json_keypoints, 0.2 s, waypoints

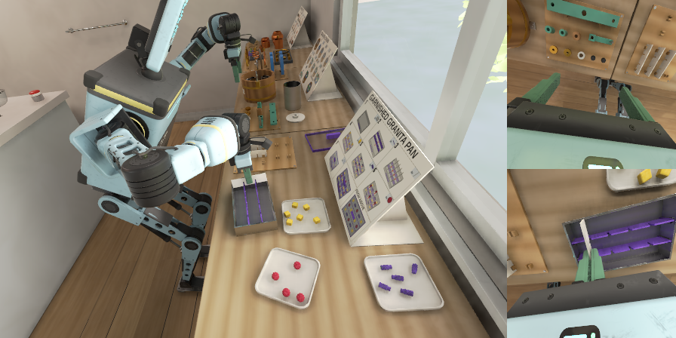R 445 -231 82, 6 1 -100, 15 -99 0, 2. L 391 301 257, 1 0 -100, 0 -100 0, 110. Base. Camera 565 -932 659, -11 79 -60, 99 4 -13
{"right": {"points": [437.5, -232.1, 201.7, 443.3, -220.4, 81.9, 446.6, -242.4, 81.9]}, "left": {"points": [390.2, 301.1, 377.0, 391.2, 236.3, 256.9, 391.2, 366.3, 257.2]}, "base": [0.0, 0.0, 0.000]}

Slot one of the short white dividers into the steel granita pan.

{"right": {"points": [434.7, -233.2, 194.9, 442.9, -220.1, 75.4, 446.5, -242.9, 75.4]}, "left": {"points": [390.3, 301.1, 376.8, 391.3, 236.3, 256.7, 391.2, 366.3, 256.9]}, "base": [0.0, -0.1, 0.000]}
